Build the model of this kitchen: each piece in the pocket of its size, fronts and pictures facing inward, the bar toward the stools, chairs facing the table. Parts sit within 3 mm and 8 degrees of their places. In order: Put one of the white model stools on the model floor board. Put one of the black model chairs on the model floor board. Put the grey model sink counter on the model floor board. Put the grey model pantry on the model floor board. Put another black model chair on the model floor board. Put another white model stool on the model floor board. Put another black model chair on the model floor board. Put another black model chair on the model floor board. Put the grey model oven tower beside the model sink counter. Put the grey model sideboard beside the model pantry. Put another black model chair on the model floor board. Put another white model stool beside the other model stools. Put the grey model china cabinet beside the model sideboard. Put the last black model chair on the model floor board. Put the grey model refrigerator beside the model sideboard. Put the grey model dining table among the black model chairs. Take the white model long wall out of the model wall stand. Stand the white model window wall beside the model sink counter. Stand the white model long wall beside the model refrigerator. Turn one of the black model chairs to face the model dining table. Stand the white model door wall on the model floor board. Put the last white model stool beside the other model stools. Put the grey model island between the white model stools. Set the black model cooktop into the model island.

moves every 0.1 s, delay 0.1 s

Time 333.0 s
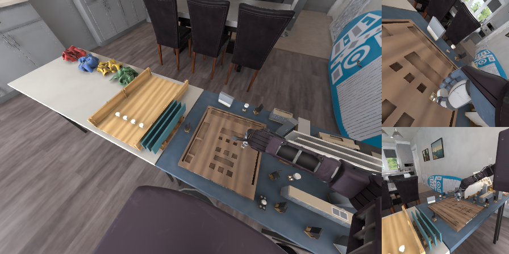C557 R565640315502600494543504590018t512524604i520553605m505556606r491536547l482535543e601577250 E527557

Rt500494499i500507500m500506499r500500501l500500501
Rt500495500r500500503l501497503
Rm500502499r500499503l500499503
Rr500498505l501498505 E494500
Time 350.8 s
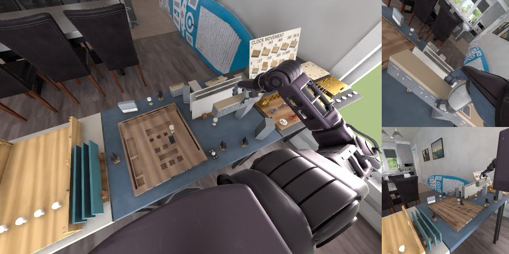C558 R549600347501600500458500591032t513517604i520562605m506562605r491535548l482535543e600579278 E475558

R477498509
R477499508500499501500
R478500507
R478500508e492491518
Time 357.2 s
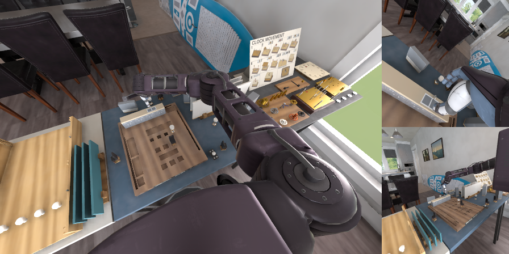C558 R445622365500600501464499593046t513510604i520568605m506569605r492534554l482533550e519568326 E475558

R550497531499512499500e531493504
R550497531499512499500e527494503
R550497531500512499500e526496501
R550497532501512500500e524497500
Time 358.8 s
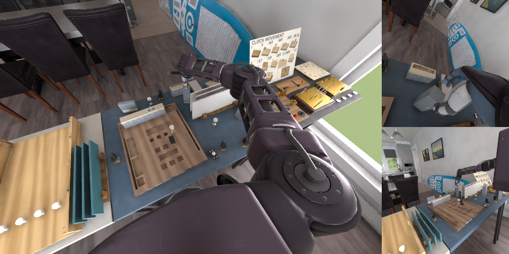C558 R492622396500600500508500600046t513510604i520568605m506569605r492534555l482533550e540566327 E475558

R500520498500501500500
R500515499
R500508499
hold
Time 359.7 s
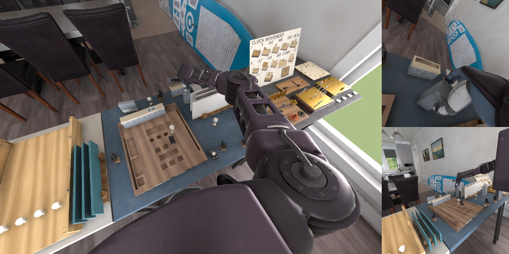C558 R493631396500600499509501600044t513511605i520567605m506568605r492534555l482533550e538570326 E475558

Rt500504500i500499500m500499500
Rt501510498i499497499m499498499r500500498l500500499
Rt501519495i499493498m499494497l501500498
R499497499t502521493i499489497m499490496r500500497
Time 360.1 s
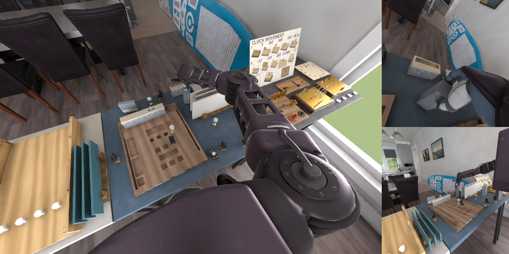C558 R493631396500600499509501600029t513519605i520561606m505561605r492534555l482533550e538570326 E475558

R499485497500499500500t502521493i499487496m500488496l501500498
R498471495500498500500i499487497r500500498l501500498
R496459488500495500500r500500498e518477503
R492455480500491500500r500500498l500500498
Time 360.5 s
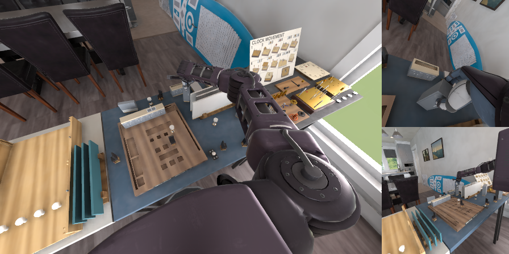C558 R492625395500600499508501600027t513520604i520559605m505560605r492534552l483533547e540568326 E475558

R489461470500486500500
R485470461500482500500r500500498l500500498
R481483453500478499500
R478491448500475499500
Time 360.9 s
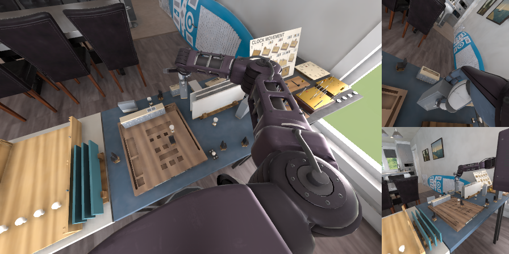C558 R488609383500600500489500599026t513520604i520559605m506559605r492533550l482533545e550559327 E475558

R477497444499472500500r500501498l500501499
R477499442499472500500e511498497
R477500441499472500500e507499498
R476500440499471500500e503501499
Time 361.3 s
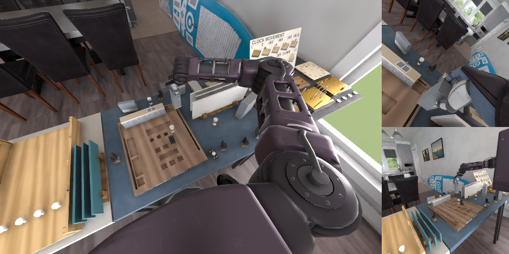C558 R479607361501600501453500588026t513520604i520559605m506559605r492534548l482534544e556559325 E475558

R476501440499471500500e497500501
R477501442499472500500
R476501441499472500500r499501499l500501499
R476501441499471500500
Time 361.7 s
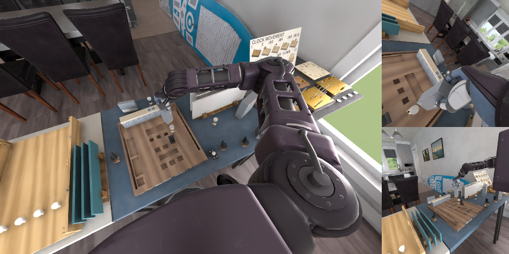C558 R469607337501600501421500562026t513520604i520559605m506559605r492534548l482534544e555558325 E475558

R477501441499472500500
R477500441500472500500
R477500442500472500500
R476500442499472500500e464498504
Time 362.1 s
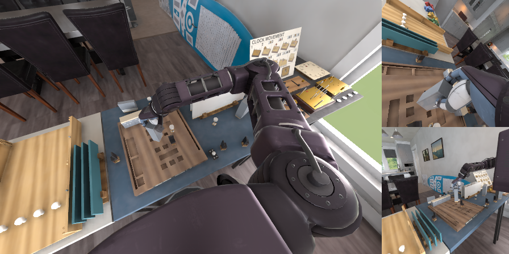C558 R460608313501600501403500525026t513520604i520559605m506559605r491535547l482535543e546560327 E475558

R476501442499472500500
R477503443500472500500
R479508447500474500500
R482514453500478500500
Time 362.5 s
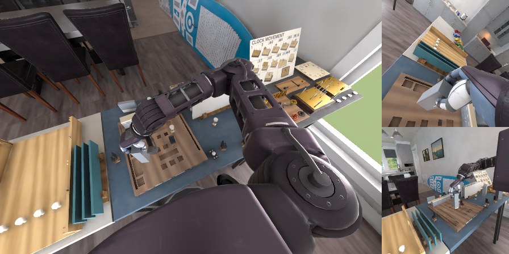C558 R450609288500600501401501484026t513520604i520559605m506559605r491535547l482535543e529561328 E475558

R486522463499483500500
R490526474499488500500
R494525485500493500500
R497521493
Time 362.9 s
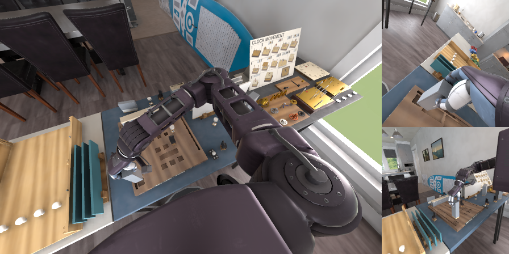C558 R444617273501600501409501458026t513520604i520559605m506559605r491535547l482535543e516567325 E475558

R499512498500499500500
R500504499
hold
hold
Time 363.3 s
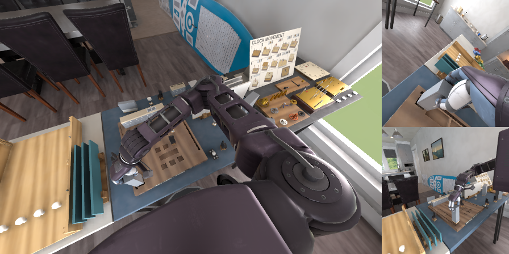C558 R443623271501600501410501455026t513520604i520559605m506559605r491535547l482535543e514571324 E475558

R501500500499501500500
R501502500
R501504499499500500500
R501505499
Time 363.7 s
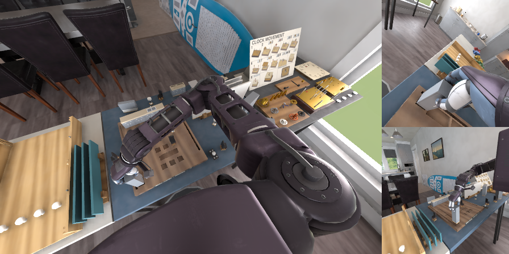C558 R443624271500600500410500456026t513520604i520559605m506559605r491535547l482535543e515571324 E475558

R500504499
R499504499
R498504499
R499503499
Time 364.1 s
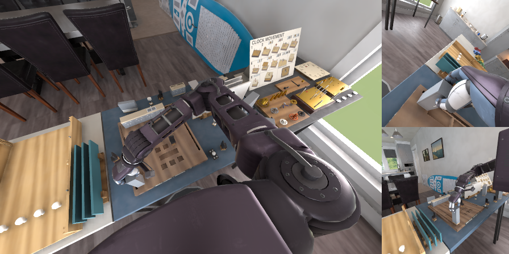C558 R444626271501600499410500456026t513520604i520559605m506559605r491535547l482535543e516573324 E475558

hold
hold
R499500500
hold
Rt501516496i499491498m500492498r500501500
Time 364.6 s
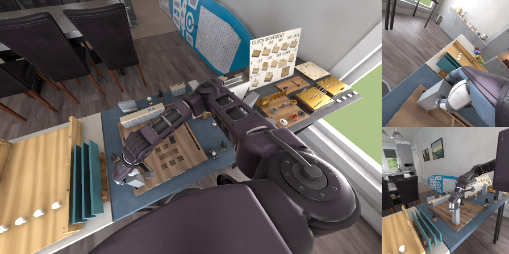C558 R443626271501600499410500456026t513520604i520559605m506559605r491535547l482535543e516573323 E475558

R500501499t500506499i500497499m500497499
R500503499t500499500i500501500m500501500r500499500
Rt500497500i500503500m500503500r500499500
Rt500496500i500505500m500505500
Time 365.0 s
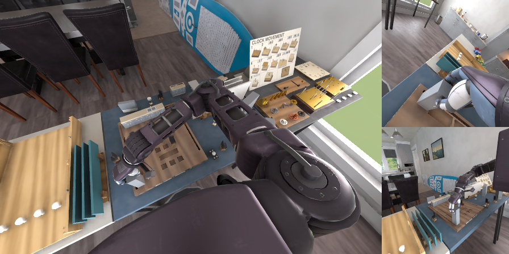C558 R443627271500600500410500456029t513519604i520560605m506560605r491535547l482535543e516574323 E475558

Rt500495500i500505500m500506500r500500503l500499503
Ri500503500m500502500r500499503
R499498499t500498500r500499506l500498505
R499486499l500499503
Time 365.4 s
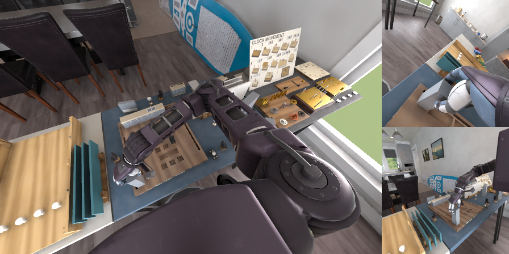C558 R443627271500600500410500456039t513514604i520565605m506566605r491534549l482534545e516574323 E475558

R500473499
R500469499r500500502l501500501
R500472499r500500502l501500501e496477504
R500483499l501500501
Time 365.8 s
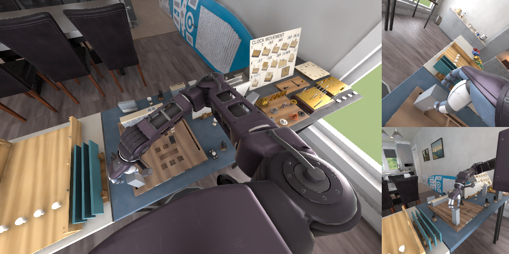C558 R443618271500600500410500456039t513513604i520565605m506565605r491533553l482533548e515568325 E475558

Rl500500501
Rl500500502
R499500499l500500501
hold
R499499498
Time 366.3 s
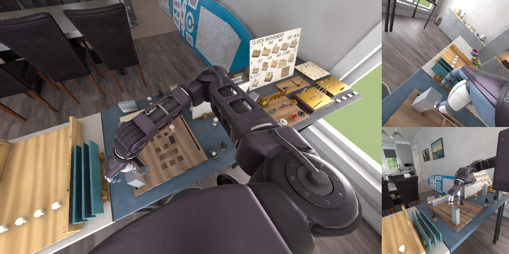C558 R443614271500600499410500456039t513513604i520565605m506565605r491533555l482533550e515564325 E475558

R499498498498500501500e502505499
R498496498496500502500e506511499
R497494498495501503500e508517498
R497491498494501504500e511522497
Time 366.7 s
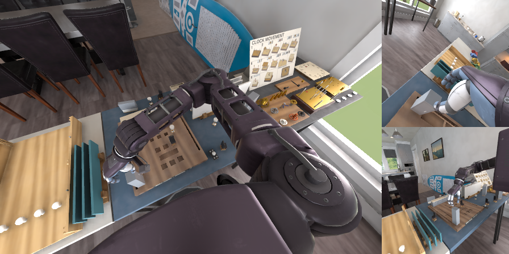C558 R443613271499600496410497456039t513513604i520565605m506565605r491533555l482533550e516566325 E475558

R497490500492501505500e515527495
R498490504491502506500e519530493
R500490508490504507500e523534490
R503491513490505507500e527537487
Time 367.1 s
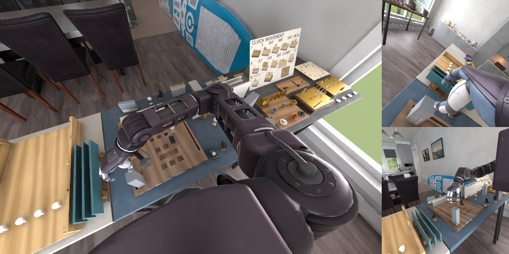C558 R442608271490598484410485460039t513513604i520565605m506565605r491533555l482533550e522577323 E475558

R507494518491505507500e530538483
R512498524491507507500e534537479
R518502529492508507500e538535475
R525508533493509506500e541533470
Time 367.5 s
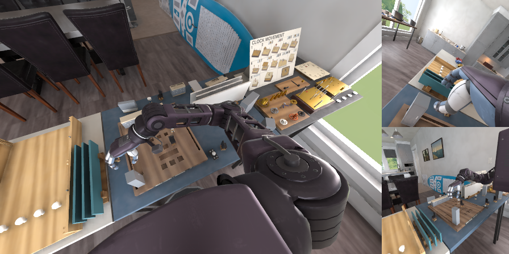C558 R445606280478593472409470471039t513513604i520565605m506565605r491533555l482533550e534592316 E475558

R532513535495510504500e543529467
R540518535497511503500e545524464
R547521533498511501500e547518462
R553524530500510499500e547510461
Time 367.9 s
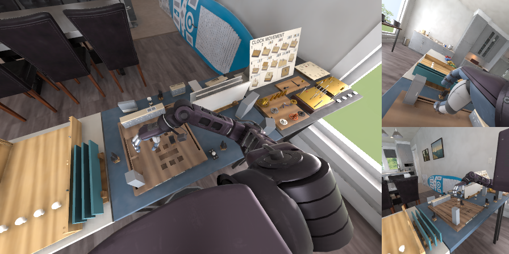C558 R460611295468589469408462487039t513513604i520565605m506565605r491533555l482533550e553605303 E475558

R560525527502510497500e547504460
R563523523504508495500e545497462
R565520518505506494500e542491465
R565516514506505493500e540486467
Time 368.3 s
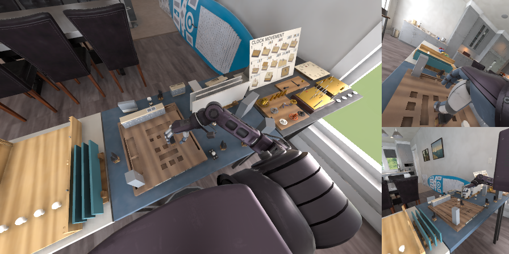C558 R486622307468592476406466499039t513513604i520565605m506565605r491533555l482533550e572607286 E475558

R563512510507503492500e537482471
R559508507507501491500e533478475
R554504504507499491500e529476479
R548500503507498491500
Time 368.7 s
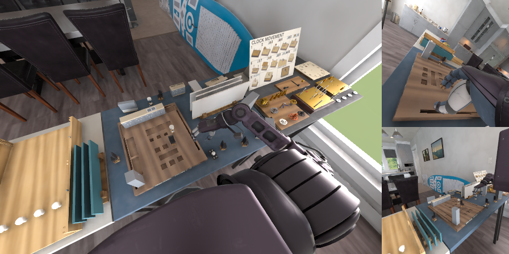C558 R513626311477596487403477500039t513513604i520565605m506565605r491533555l482533550e588600273 E475558

R541497502506497492500
R535495501506496492500e517478490
R529494501505496493500e515479493
R522494501504496495500e511483496
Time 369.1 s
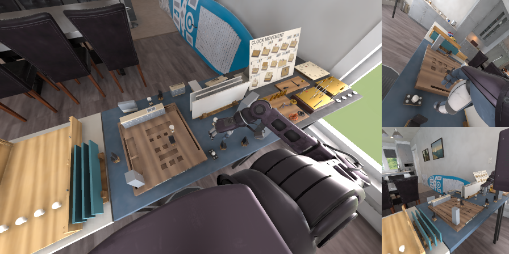C558 R531625312488599496401488493039t513513604i520565605m506565605r491533555l482533550e597590266 E475558

R516495500503497496500e508487497
R510496500502497497500e506490498
R505498500501498498500
hold
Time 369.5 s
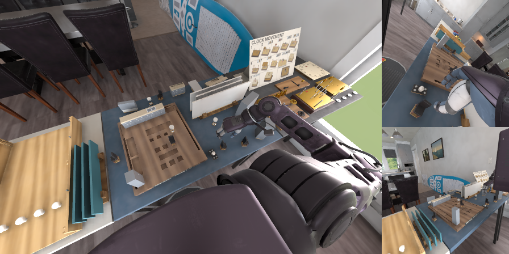C558 R538623313492600499401492488039t513513604i520565605m506565605r491533555l482533550e601584265 E475558

R500500500
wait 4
R498500501
hold
hold
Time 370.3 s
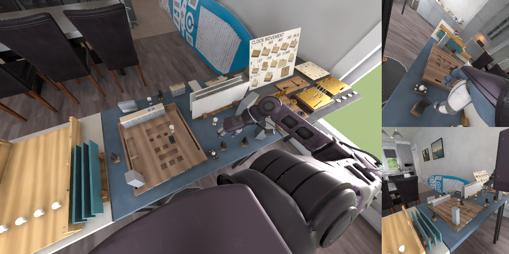C558 R538623313493600499401493488039t513513604i520565605m506565605r491533555l482533550e601584265 E475558

hold
R499513500t500511500i500489500m500490500e503493502
R499527499500499499500t500506500i500497500m499498500e503493503
R499536499t500504500i500496500m499497500e499502501
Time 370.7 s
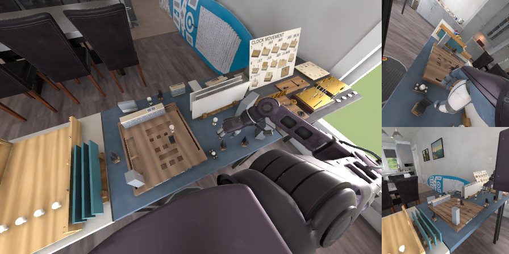C558 R538627313493600499401493488030t513518605i520560606m506560605r491533555l482533550e602583265 E475558

R499537500t500504500i500496500m500495500
R499531500m500495500
R499521500t500504500m500495500
R499511499t501508498i499495499m500497499
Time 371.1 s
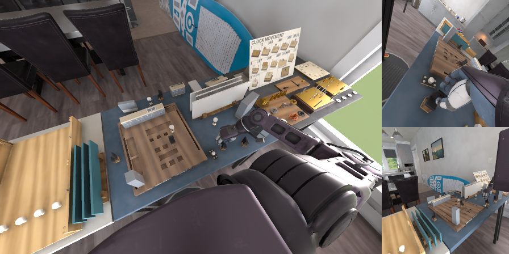C558 R538641312494600499401494487021t513523605i520556606m505556605r491533555l482533550e600586266 E475558

Rt500500499i500499500m500499500
Rt500499500
hold
Rt500502501i500495500m500496500
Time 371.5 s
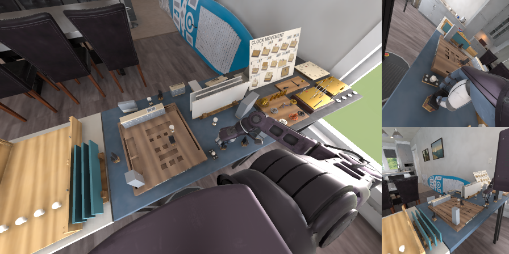C558 R538643312494600499401494487017t513524604i520554605m505554605r491533555l482533550e599587266 E475558

Rt500504500
Rt500504500i500494500m500495500
Rt500505500i500494500m500495500
Ri500494500m500495500
